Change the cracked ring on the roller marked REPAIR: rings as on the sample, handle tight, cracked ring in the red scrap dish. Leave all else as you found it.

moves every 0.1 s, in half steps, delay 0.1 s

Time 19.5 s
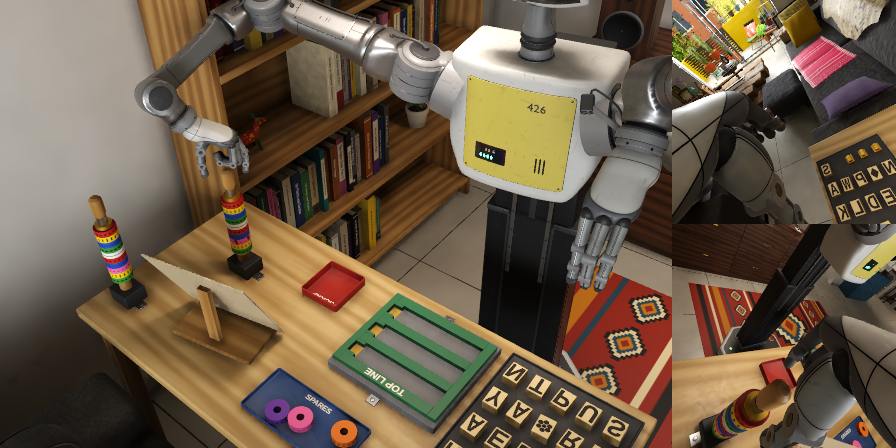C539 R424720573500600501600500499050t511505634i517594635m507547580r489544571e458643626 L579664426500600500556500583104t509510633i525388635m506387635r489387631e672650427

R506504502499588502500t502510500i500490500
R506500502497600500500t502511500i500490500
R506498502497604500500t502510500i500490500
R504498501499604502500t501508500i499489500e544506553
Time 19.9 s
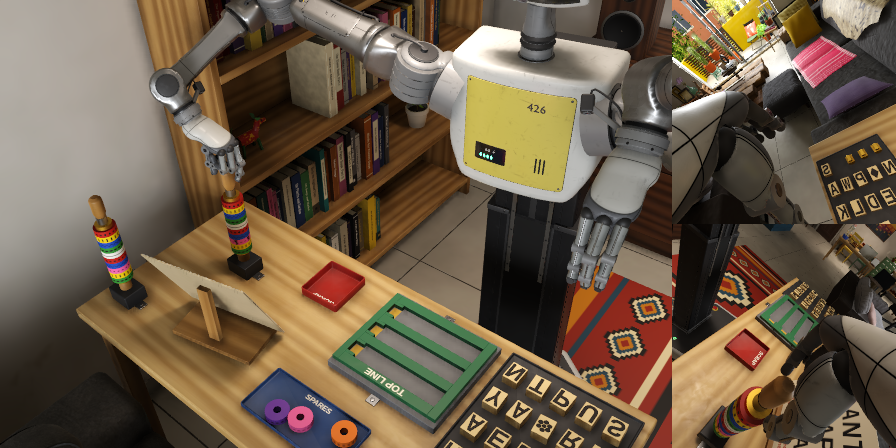C539 R424722573500600501579500438031t513517634i517581636m507547580r489544571e464643636 L579664427500600500556500583104t509510633i525388635m506387635r489387631e673650427

R504498501499602502500t501507500i500489500
R504498501496602502500t501508501i500495500
R504498501497604500500t501509500i500499499
R503498503499604502500t500499500i500495499e540480524
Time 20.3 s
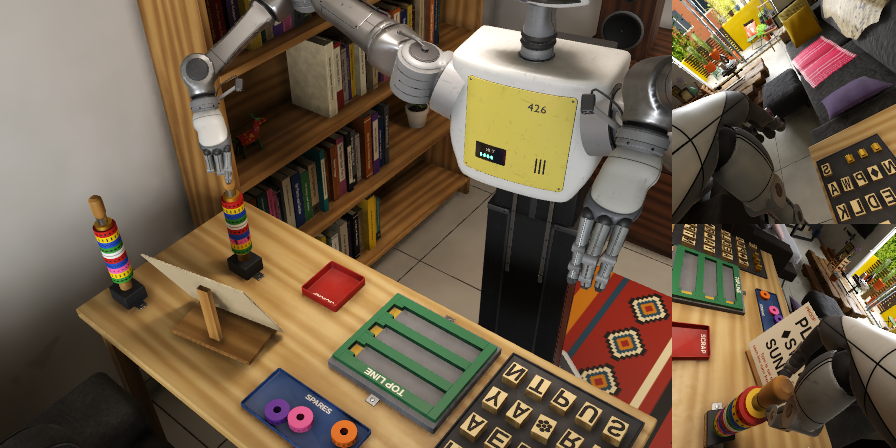C539 R424722573501600501513501401017t515527635i516573636m507547580r489544571e479643650 L579664426500600500556500583104t509510633i525388635m506387635r489387631e672650427

R503498503497596503500t500502499i501489498m500500498r500500499
R504498501496560502500t500508497i502483496m500500496r500500497
Rt501513496i503480494r500500497
Rt500511497m500500497r500500497
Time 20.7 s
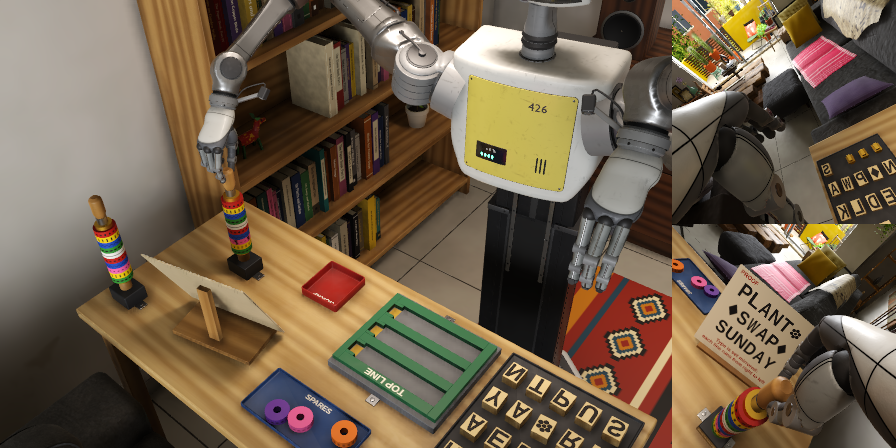C539 R424722572501600500459500409013t515529633i517570636m507547577r489544569e489637655 L580664426500600500556500583104t509510633i525388635m506387635r489387631e672650427

Rt501514497i503480494m500500497r500500497
R506498502t501514496m500500497r500500497
Rt501514496m500500497r500500497
Rt501514497m500500497r500501497
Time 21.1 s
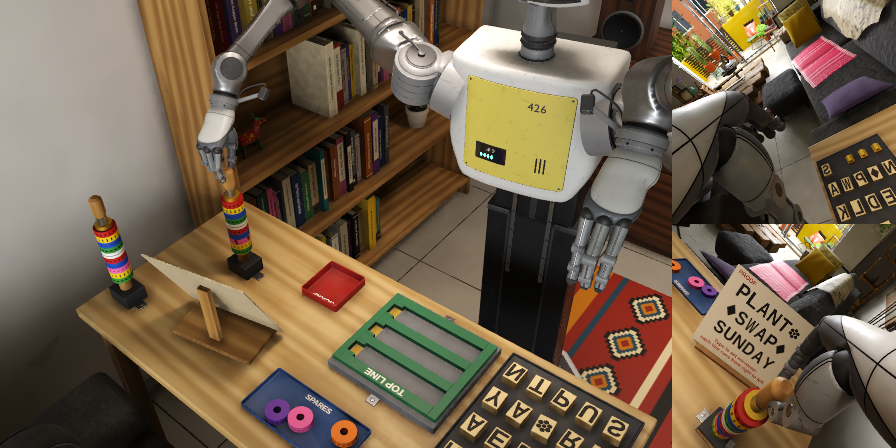C539 R424722572501600500459500409013t515529633i517569636m507547574r489544565e489637655 L579664426500600500556500583104t509510633i525388635m506387635r489387631e672650427

Rt501514497m500500497r500501497
Rt501514497m500500497r500501497
Rt501514496m500501497r500501498
R505500504502496501500t501514496
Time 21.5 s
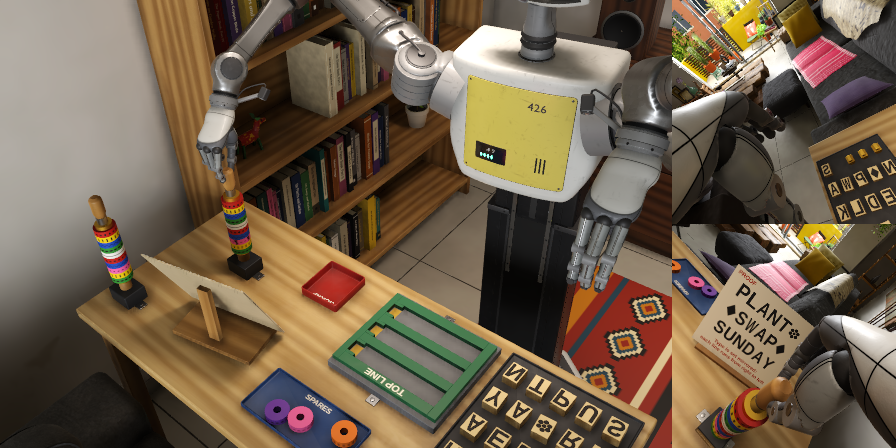C539 R424722572501600499459500409013t515529634i517569636m507547570r489545561e489637655 L579664426500600500556500583104t509510633i525388635m506387635r489387631e672650427

R505500504502484501500t501514496r500501499
R505500504500464500500t501514497m500501499
R505500504500432500500t501513497
R505500504502404501500t501513496
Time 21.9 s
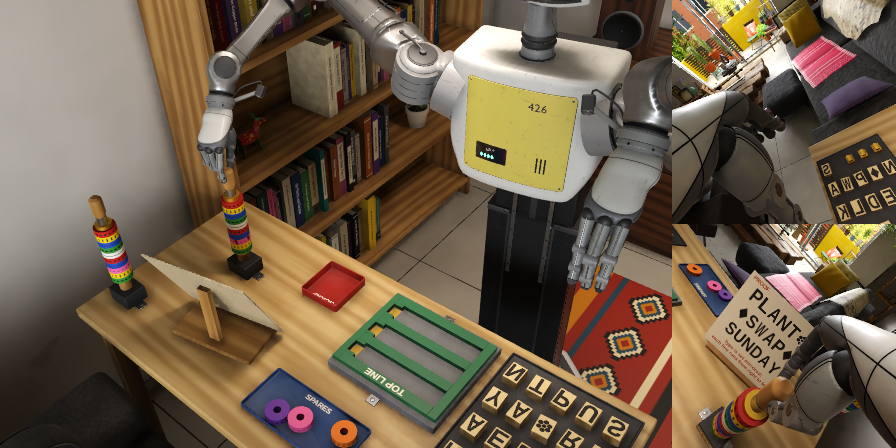C539 R424722572500600500470500405013t515530634i517570636m507548568r489546560e488639655 L579664426500600500556500583104t509510633i525388635m506387635r489387631e672650427

R505500504502390501500t501513496e407524433
R505500504500386500500t501513496
R505500504500386500500t501513497
R505500504503388500500t501512497
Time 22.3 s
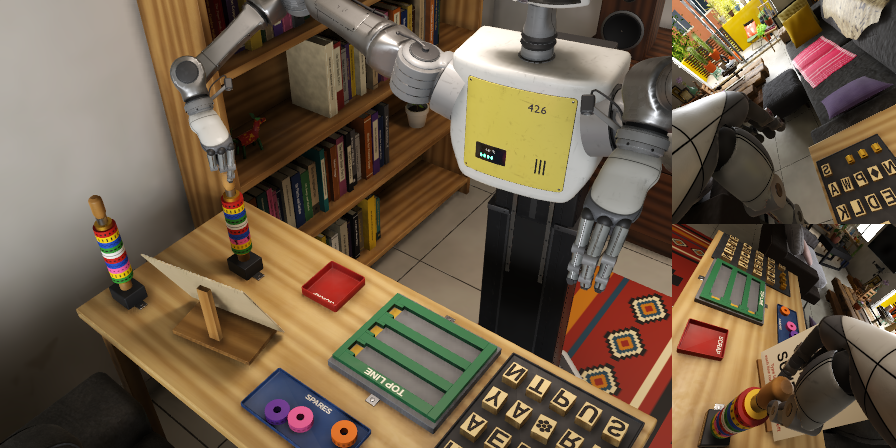C539 R424722573500600499553500415013t515530633i517570636m507549567r489546560e475644647 L579664426500600500556500583104t509510633i525388635m506387635r489387631e672650427

R503500505503388500500t501512497
R503500505503386500500t501513496
R502500504503386500500t501513496
R502500504503388500500t501513496e446498408
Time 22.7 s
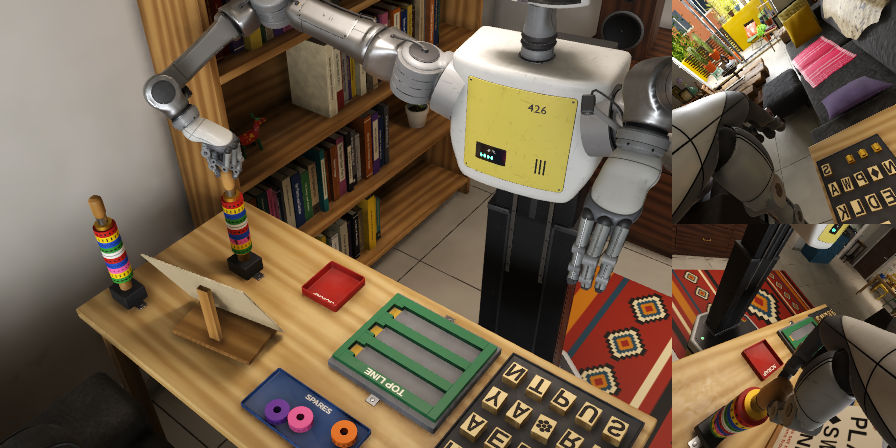C539 R424722573500600499598500482013t515530633i516570636m507549567r489546560e461643631 L579664426500600500556500583104t509510633i525388635m506387635r489387631e672650427

R502500504503388500500t501513497
R502498504502386501500t501513497
R502500504502388501500t501513497
R500500503504388501500t501514497
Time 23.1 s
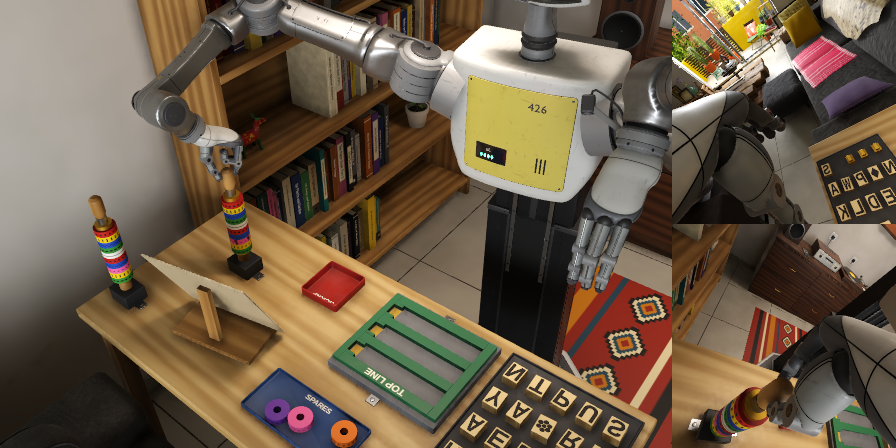C539 R424722573500600498580501561014t515529634i516569636m507549567r489546560e455642621 L579664426500600500556500583104t509510633i525388635m506387635r489387631e672650427

R500500503504388501500t501515496
R500500503502386501500t501515496
R499500502502388501500t501515496
R500500500502390501500t501515496
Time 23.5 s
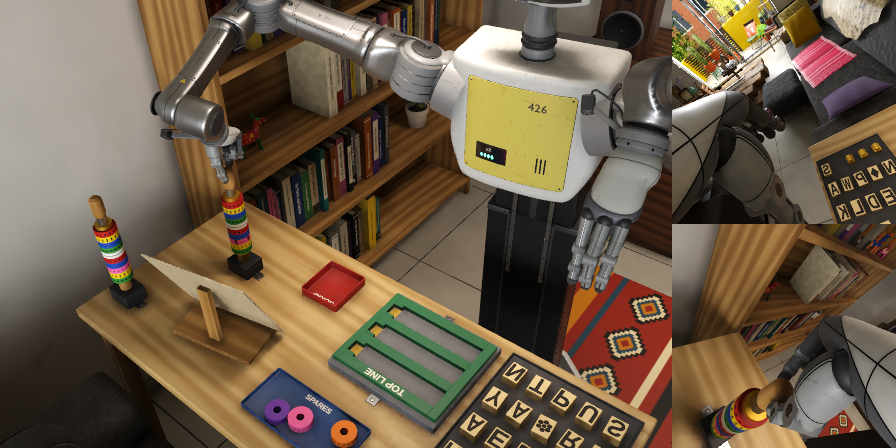C539 R424722573500600499508501600014t515528634i517568636m507549567r489546560e456641621 L579664426500600500556500583104t509510633i525388635m506387635r489387631e672650427

R500500500502390501500t501516496
R502500501500390500500t501516496
R503500500499390502500t501515496e541520564
R503500500499390502500t501515496
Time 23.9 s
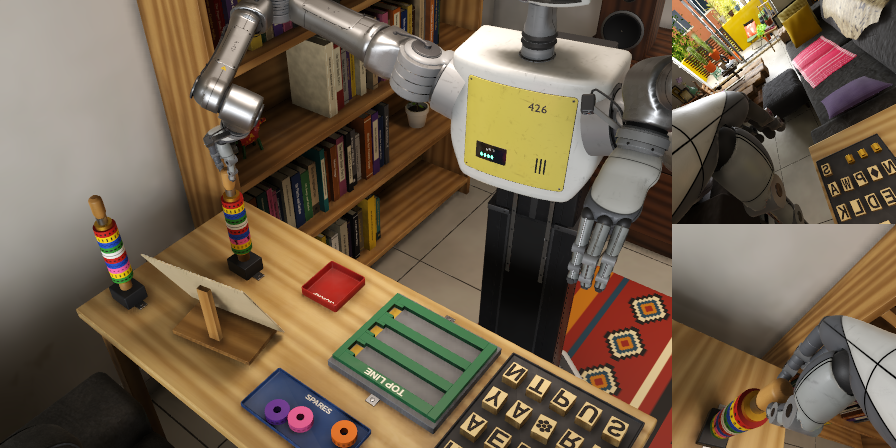C539 R423722573501600500432500573014t515528634i517568636m507549567r489546560e463641632 L579664426500600500556500583104t509510633i525388635m506387635r489387631e672650427

R504500501499390502500t501516496i502483494
R504500501500394500500t501515496
R506498502500416500500t502516496e547516543
R506498502497442500500t502516496
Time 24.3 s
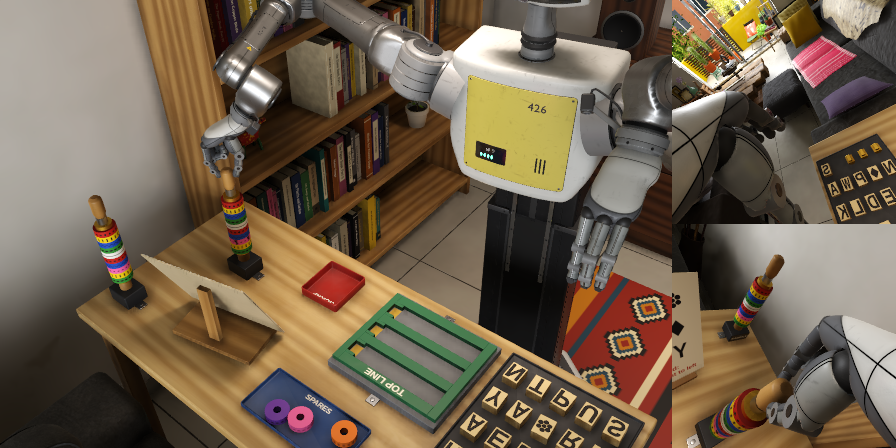C539 R423722573500600501400500503014t515528634i516568636m507549567r489546560e479648651 L579664427500600500556500583104t509510633i525388635m506387635r489387631e672650427

R506500502497468500500t501516496i503482494
Rt501516496
Rt501516496
Rt501516496
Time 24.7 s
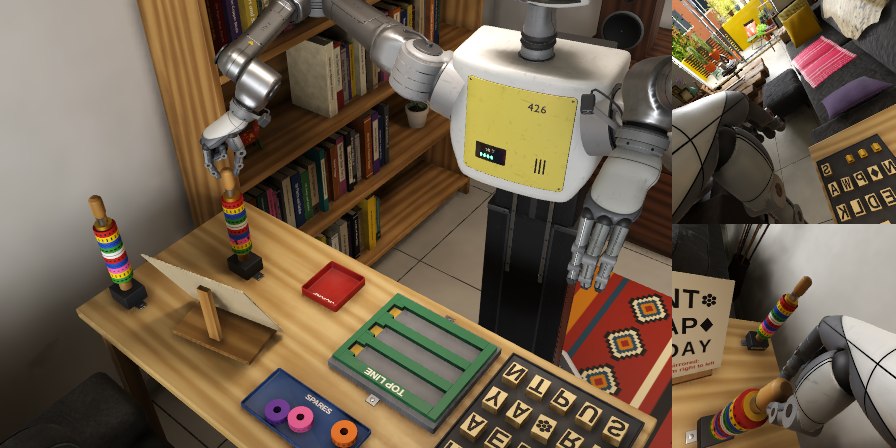C539 R423722573499600501402499482014t515528634i516568636m507549567r489546560e486650657 L579664426500600500556500583104t509510633i525388635m506387635r489387631e672650427

Rt501512497i502486496
R506500502498504499500t500504499i500495499
R507500501498512499500t500499500i500501500
R507500501500546497500e439486451
R506502502500584497500t500499500
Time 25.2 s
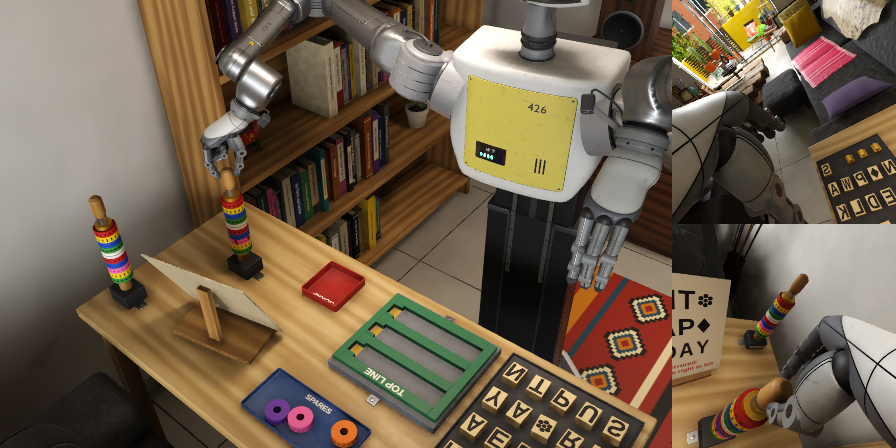C539 R424721573499600500401499486016t515528634i516570636m507549567r489546560e485650657 L579664426500600500556500583104t509510633i525388635m506387635r489387631e672650427

R504502501500604500500t500498500i500499499
R503500500502612501500t499496500i500501499
R504500501503614500500t499494500i500506499m500498503r500499503
R504500501503614497500t499496501i500507500m500499506r500498506
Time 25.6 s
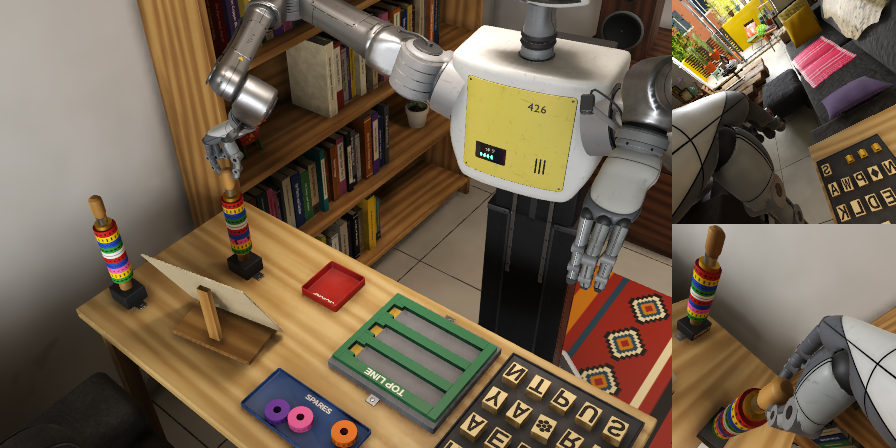C539 R424722573500600499421501562020t514525634i516572635m507549567r489546560e470644642 L579664426500600500556500583104t509510633i525388635m506387635r489387631e672650427

R504500501501612498500t500499500i500505500m500499506r500497507
R506500502503612500500t500501500i500501500m500500507r500499506
R506500502504614498500t500502500m500500506r500500505e455494415
R506500499501612498500m500500505r500500503
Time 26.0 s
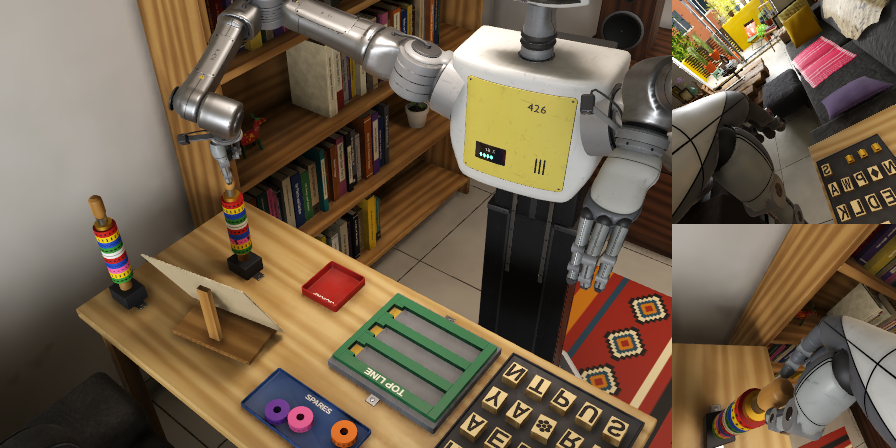C539 R424722573500600499493501600024t514523634i516578635m507547576r489544569e458641625 L579664426500600500556500583104t509510633i525388635m506387635r489387631e672650427

R504496498500612500500r500500502
R506498502500614497500
R506500502498614499500
R504500501500612500500
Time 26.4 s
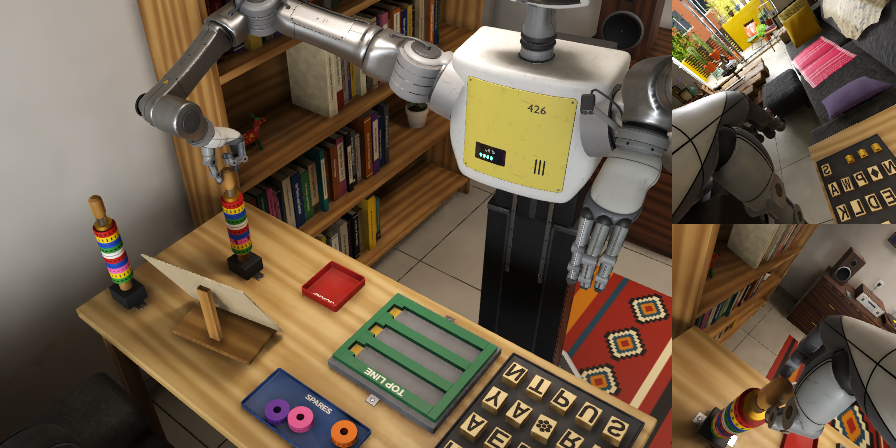C539 R424722573500600500569500572023t514524634i516578635m507547580r489544571e455642619 L579664426500600500556500583104t509510633i525388635m506387635r489387631e672650427

R504500501500612500500
R504500501498612499500
R503498503498612499500
R503498503497614500500
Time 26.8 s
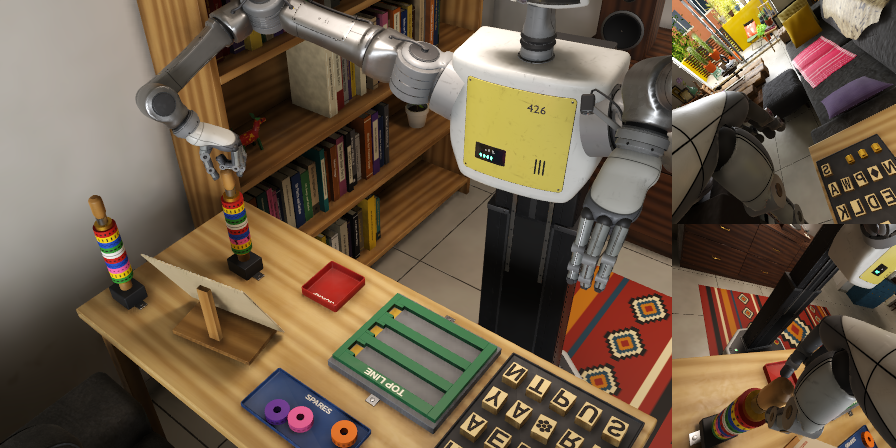C539 R424722573500600501600500509023t514524634i516578635m507547580r489544571e457644625 L579664426500600500556500583104t509510633i525388635m506387635r489387631e672650427

R504498501497614500500
R506498502497612500500e540504555
R504498501497612500500
R503498500497614500500
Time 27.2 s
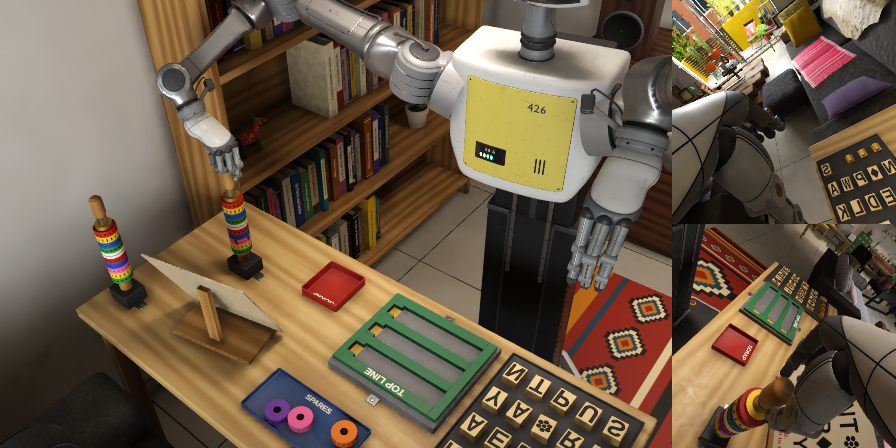C539 R424722573500600501566501425023t514524634i516578635m507547580r489544571e468644640 L579663426500600500556500583104t509510633i525388635m506387635r489387631e673650427

R503500503497614500500
R504500501497610500500e551490539
R504498501497602500500
R503498500497588500500
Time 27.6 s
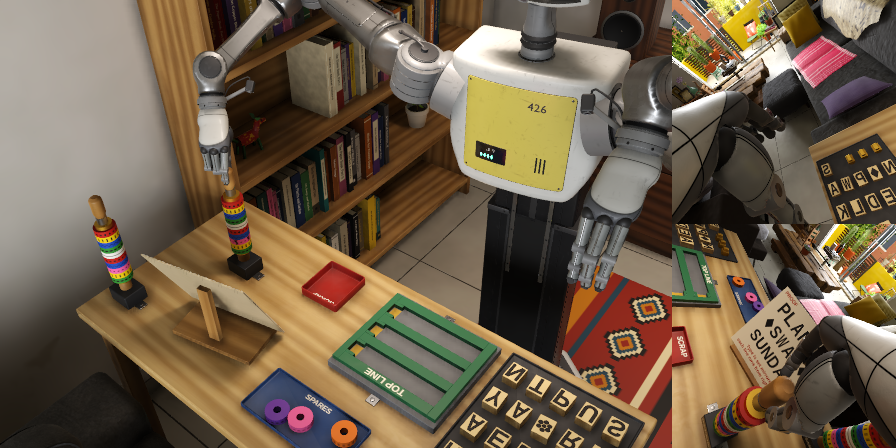C539 R424722573500600501490501400023t514524634i516578635m507547580r489544571e483642653 L579664427500600500556500583104t509510633i525388635m506387635r489387631e672650427

R503498500497554500500
hold
hold
R504502501499500502500
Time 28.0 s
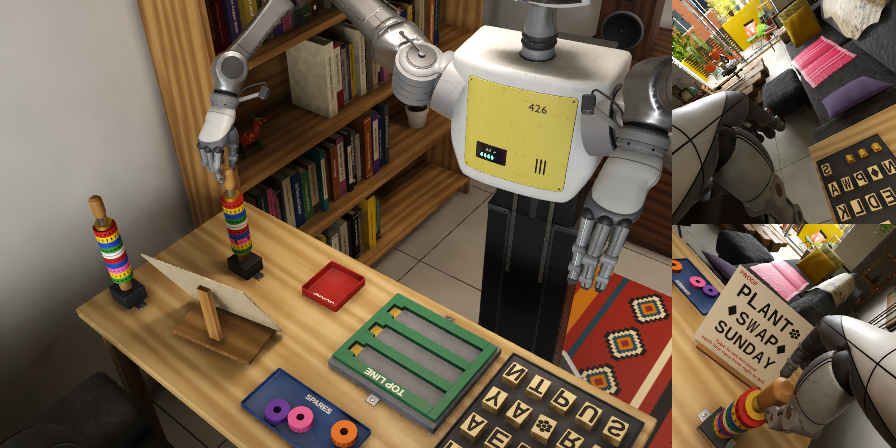C539 R424721572501600500459500409023t514524634i516578635m507547580r489544571e489636655 L579664426500600500556500583104t509510633i525388635m506387635r489387631e672650427

hold
hold
R503498503500498500500t500501500i500499500
R503500503500496500500t501505500i500495500
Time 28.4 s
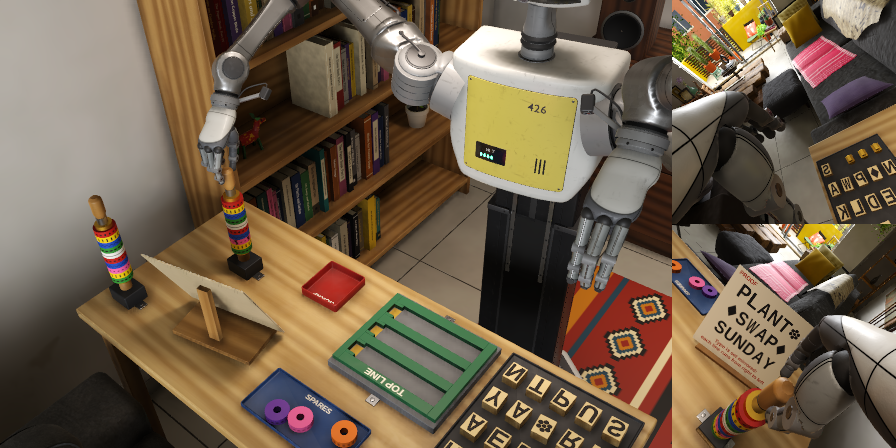C539 R424722572500600500459500409023t514524634i516578635m507547580r489544571e489636655 L579664426500600500556500583104t509510633i525388635m506387635r489387631e672650427

R503502503500496500500t501508500i500492500
R503500503500496500500t501504500i500496500
R504500501500496500500t501503500i500495500
R504500501502492501500e472514487
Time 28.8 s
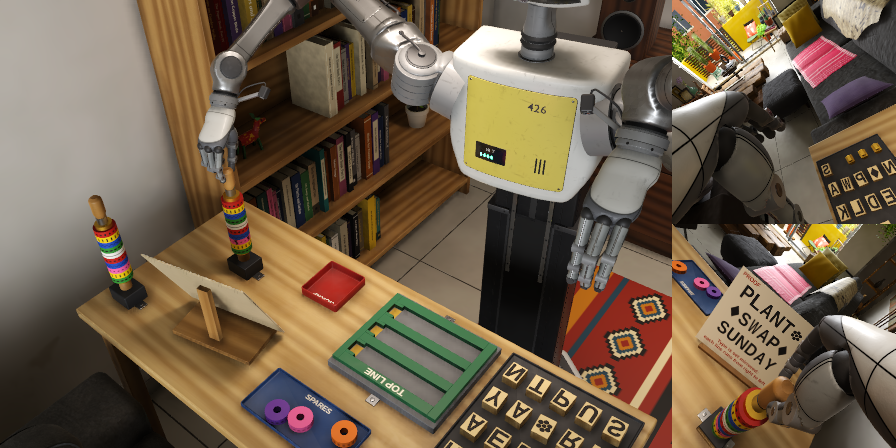C539 R424722573500600500461500408015t515529634i516573635m507547580r489544571e489637655 L579664426500600500556500583104t509510633i525388635m506387635r489387631e672650427

R504500501502480501500t501509498i502490498m500500498r500500498
R503500503500464500500t501516495i502485495m500500496r500500497
R503500503500434500500t501516495i502484494r500500497
R504500501500406500500t501517495i502482494m500500497r500500497
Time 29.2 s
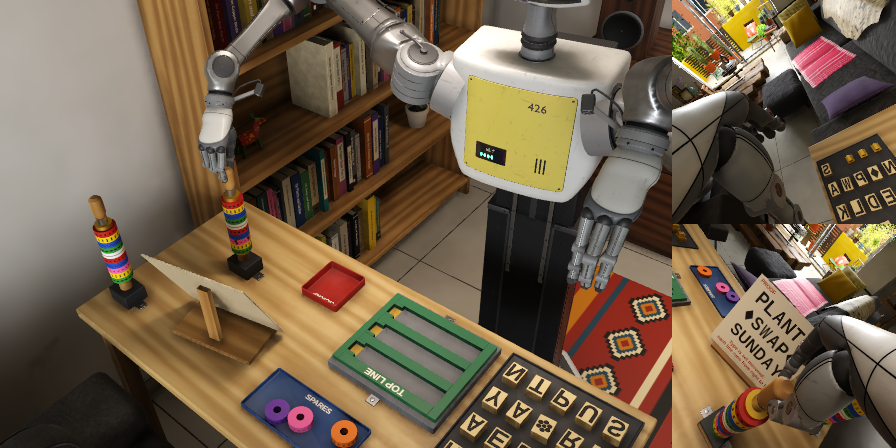C539 R424722573500600500476500403012t515531634i516571635m507547577r489544569e487641656 L579664426500600500556500583104t509510633i525388635m506387635r489387631e672650427

R503500500500392500500t501516496i503482495m500500497r500500497
R503498500501390498500t501516496m500500497r500500497
R506498499501392498500t501516496m500500497r500501497
R506500499502390501500t501516496m500500497r500501497
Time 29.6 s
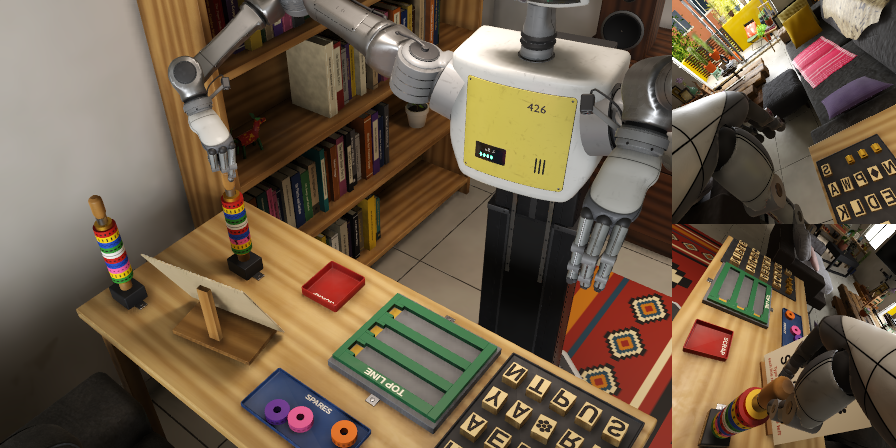C539 R424722573500600500558500418012t515531634i516571635m507547573r489544565e474644646 L579664426500600500556500583104t509510633i525388635m506387635r489387631e672650427

R504500501502390501500t501517495m500500497r500501497
R504500501503390500500t501517495m500500497r500501497
R506500499503392500500t501517495m500501498e436500400
R507500501503390500500t501517495m500501498r500501499
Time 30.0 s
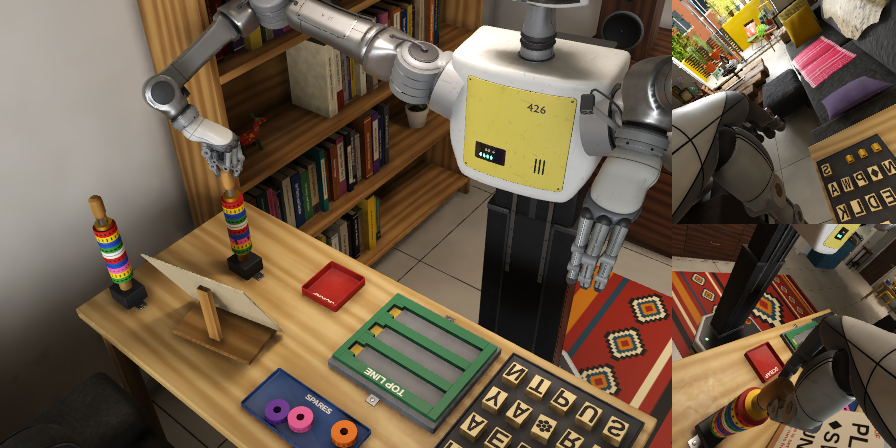C539 R424721573500600499597500476012t515531634i516571635m507547569r489545562e461643631 L579664426500600500556500583104t509510633i525388635m506387635r489387631e673650427

R506500502504390501500t501517495
R506500502504390501500t501517495
R504500501502390501500t501518495
R504500501502390501500t501518495
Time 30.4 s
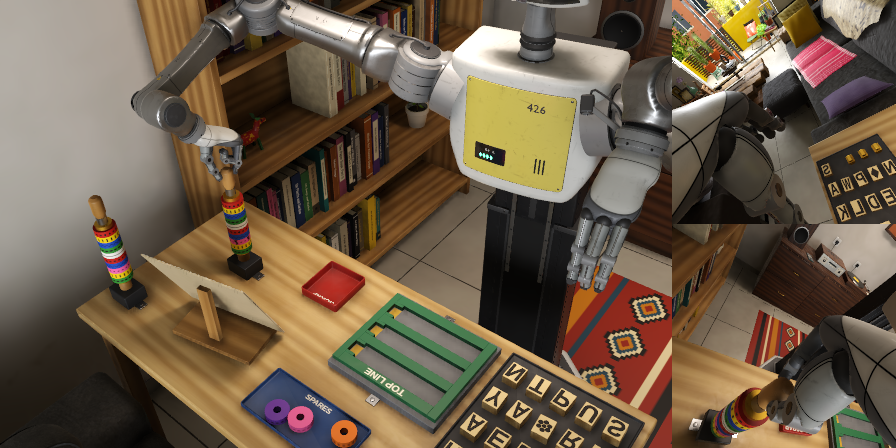C539 R424721573500600499578500563013t515530634i516570635m507548568r489546560e455642620 L579664426501600500556500583104t509510633i525388635m506387635r489387631e673650427

R506500502502390501500t501518495
R504500501502390501500t501518495
R504500501502390501500t501518495i502484495
R506500502500390503500t501518495
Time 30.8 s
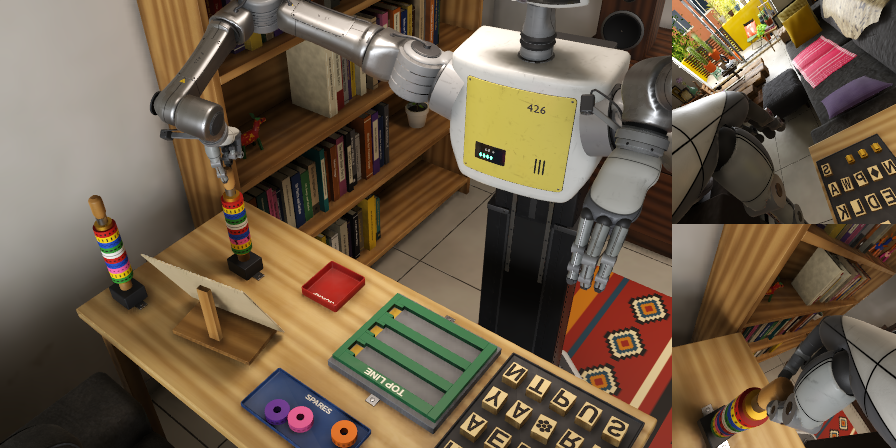C539 R424721573501600499506501600013t515530634i516570635m507548568r489546560e456641621 L579664426501600500556500583104t509510633i525388635m506387635r489387631e673650427

R506500502500390503500t501518495
R506500502500390503500t501518495
R506500502499390502500t501518495e541518564
R506500502499390502500t501518495
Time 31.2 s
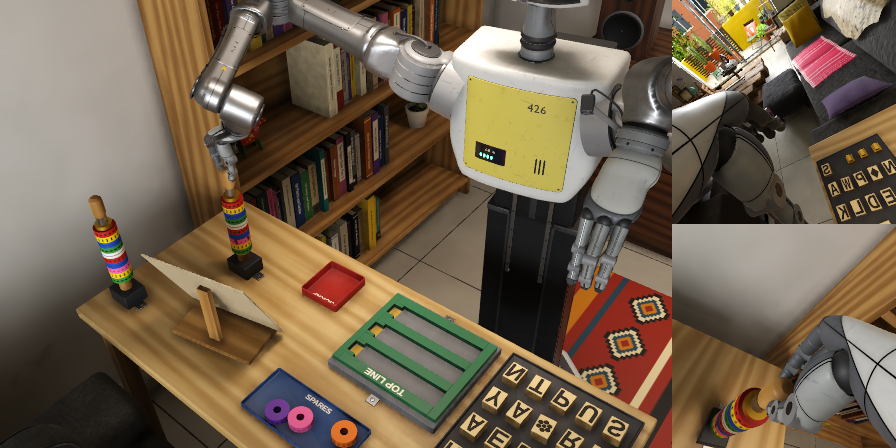C539 R424721573501600500432500573013t515530634i516570635m507548568r489546560e463642633 L579664426500600500556500583104t509510633i525388635m506387635r489387631e672650427

R506500502499390502500t501518495
R506500502499394502500t501517495e568528572
R506498502497414503500t501517495
R505498504496440502500t501517495
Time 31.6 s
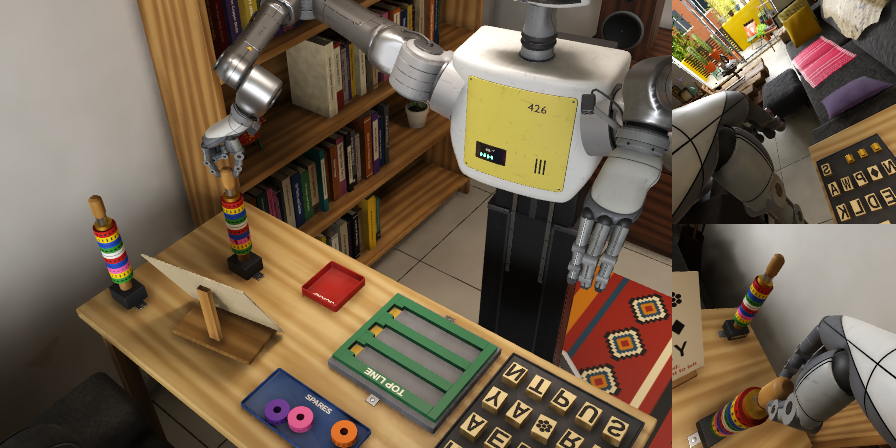C539 R424721572501600501400501504012t515531634i516570635m507548568r489546560e479648652 L579664426500600500556500583104t509510633i525388635m506387635r489387631e672650427

R503500503497468500500t501517495i503483495
Rt501517495
Rt501517495
Rt501517495
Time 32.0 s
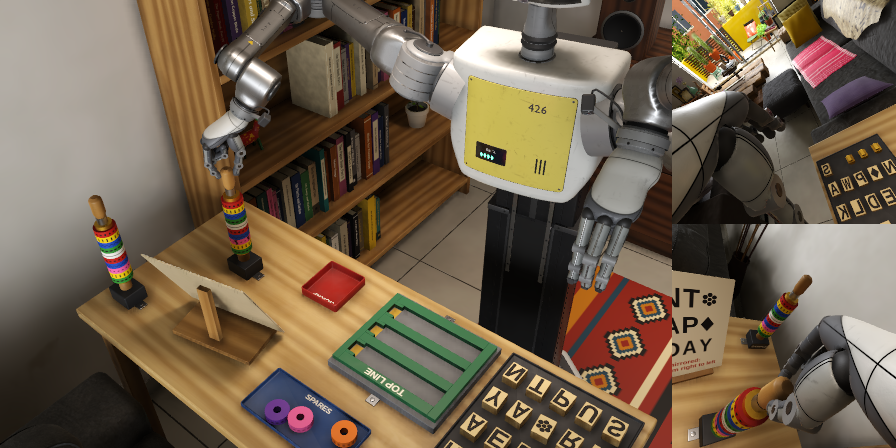C539 R424721572500600501401501483013t515531634i517570635m507548568r489546560e485650657 L579664426500600500556500583104t509510633i525388635m506387635r489387631e672650427

Rt501513497i502487497
R503498503499502502500t500504499i500496499
R503500503499510502500t500499500i500501500
R503500503498546499500e444488458
R504500501498582499500i500501500
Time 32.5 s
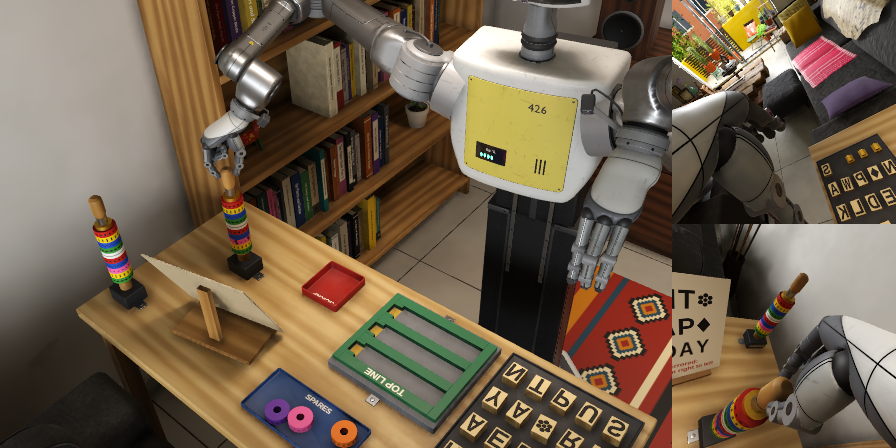C539 R424721573500600500400500491015t515529634i517572636m507548568r489546560e485650657 L579664426500600500556500583104t509510633i525388635m506387635r489387631e672650427

R504500498500602500500t500499500
R504500498502610501500t500497500i500503500
R504500498502612501500t499494500i500505500m500499504r500499503
R503500500502612501500m500499506r500499506
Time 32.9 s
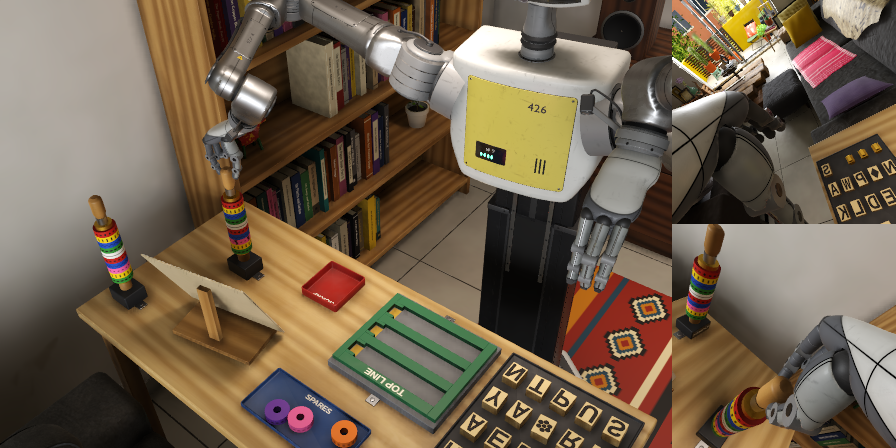C539 R424721573501600499422501562018t515527634i517574636m507548568r489546561e470645642 L579664426500600500556500583104t509510633i525388635m506387635r489387631e672650427

R504498501503612500500t500498500m499500506r500499506
R504500501503612500500m499500507r500499506
R506500499501612498500m500500506r500499505e455492415
R504500501500612500500m500499504
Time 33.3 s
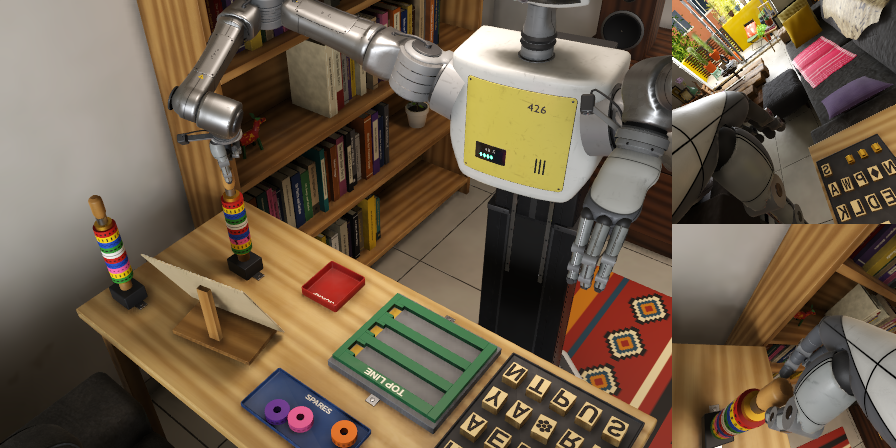C539 R424721573500600500493500600023t514524634i517578636m507547577r489544569e458641625 L579664426500600500556500583104t509510633i525388635m506387635r489387631e672650427

R503500500500612500500m500500502
R506502502500612500500
R504502501500612500500m500500501
R503502503500612500500m500500501
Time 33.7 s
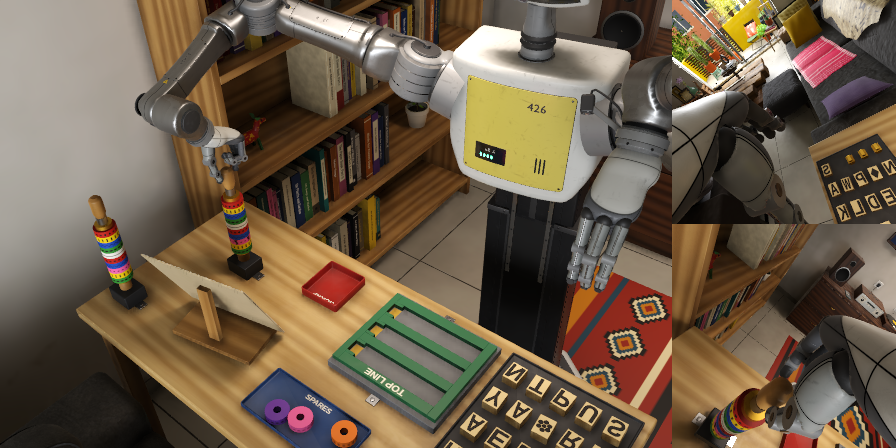C539 R424721573500600500561500579023t514524634i517578636m507547579r489544571e454641619 L579664426500600500556500583104t509510633i525388635m506387635r489387631e673650427

R503500503499612502500
R506500502499612502500
R505500504497612500500
R503500503497612500500
